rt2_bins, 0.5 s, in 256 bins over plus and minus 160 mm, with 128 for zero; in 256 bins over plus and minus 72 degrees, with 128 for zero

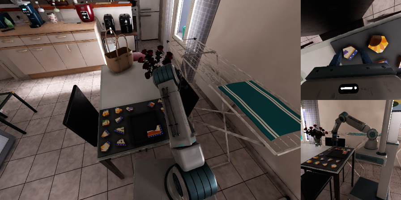R 656 -65 780, 0 0 -100, -100 2 0, 57. Base. Camera 3 147 1490, 68 -3 -74, -4 -100 0

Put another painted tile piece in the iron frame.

0 128 128 127 128 128 128 154 128 128 128
